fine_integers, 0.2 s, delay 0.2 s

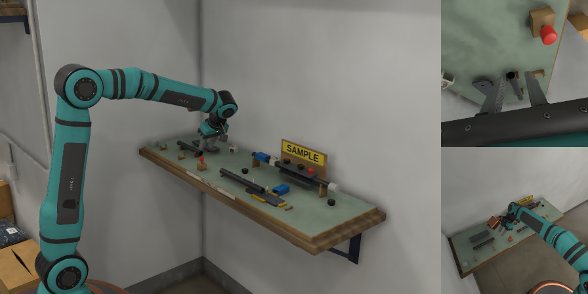R 699 -155 95, 19 48 -86, -93 37 0, 35. Camera -776 -1100 710, 81 48 -33, 51 -86 0
69868,-15478,9494,-15006,22031,4153,3489

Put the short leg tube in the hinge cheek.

75382,-4768,8602,-14959,21951,4168,3489
